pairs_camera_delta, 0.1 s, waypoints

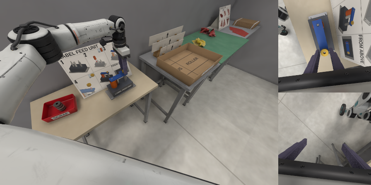R 546 81 193, 0 63 78, -97 -19 15, 128. L -101 -148 623, 0 63 78, -55 -65 53, 35. Camera 543, 0 -63 -78

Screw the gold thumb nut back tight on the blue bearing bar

R: position x=+0 y=-1 z=+1 | L: position x=+0 y=+1 z=+0 rotation rx=-0.1 ry=+0.2 rz=+0.3 grip=-35
